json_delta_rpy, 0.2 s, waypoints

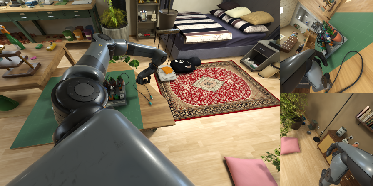R 391 -338 297, -1 0 -100, -20 -98 0, 28, tips 17 16 108, 27 77 109, 6 44 75, -13 40 67. L 456 342 94, -19 -20 -96, 88 -48 -7, 11, tips 17 -27 107, 25 -64 109, 6 -44 75, -13 -40 67. Base. Head 43 54. Camera 103 49 623, 42 40 -81, 68 -73 0

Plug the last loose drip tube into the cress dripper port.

{"right": {"position": {"x": -0.1, "y": 0.1, "z": -0.2}, "thumb": {"thumb_x": 0.1, "thumb_y": 0.0, "thumb_z": 0.2}, "index": {"index_x": -0.4, "index_y": 0.0, "index_z": -0.4}, "middle": {"middle_x": 0.0, "middle_y": -0.1, "middle_z": -0.2}, "ring": {"ring_x": -0.3, "ring_y": -0.5, "ring_z": 0.1}}, "left": {"position": {"x": -12.7, "y": -32.3, "z": -3.6}, "rotation": {"roll": -4.6, "pitch": 4.0, "yaw": 6.3}, "grip": 0.08, "thumb": {"thumb_x": 0.0, "thumb_y": -1.0, "thumb_z": 0.0}, "index": {"index_x": 0.0, "index_y": -1.0, "index_z": 0.0}, "middle": {"middle_x": 0.0, "middle_y": 0.0, "middle_z": -1.0}, "ring": {"ring_x": 0.0, "ring_y": 0.0, "ring_z": -1.0}}}
